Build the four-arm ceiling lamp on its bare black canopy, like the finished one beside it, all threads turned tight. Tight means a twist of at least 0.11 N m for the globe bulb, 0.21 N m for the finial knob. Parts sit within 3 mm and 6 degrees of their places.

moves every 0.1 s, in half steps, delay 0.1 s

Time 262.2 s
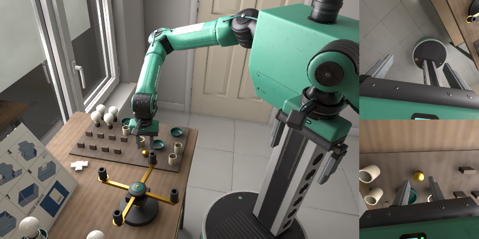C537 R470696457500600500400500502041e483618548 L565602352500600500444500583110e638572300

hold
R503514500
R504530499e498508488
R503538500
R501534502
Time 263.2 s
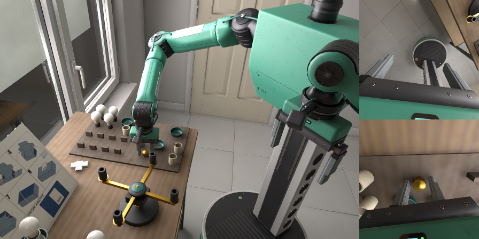C537 R471705457500600500400500502041e483621546 L565602352500600500444500583110e638572300

hold
hold
R503492500
R502466499500496500500
R501438492500490500490
R501416473500472500500
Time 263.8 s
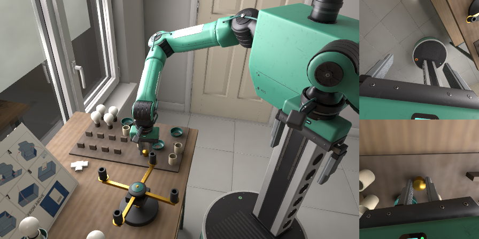C537 R471702457500600500400500501027e483620546 L565602352500600500444500583110e638572300

R503408453499450498500
R503416438500432500500
R506430428500422500500
R505444424500416500500
R503454425500416500500
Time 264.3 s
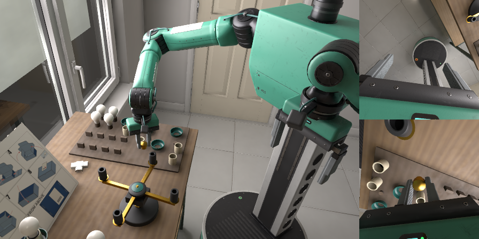C537 R471681444500600500411500455027e477614537 L565602352500600500444500583110e638572300

R503462425500416500500
R505466427498416501500e478486422
R505472427498416501500e481484423
R503476425497416500500e485486425
R503480425499416498500
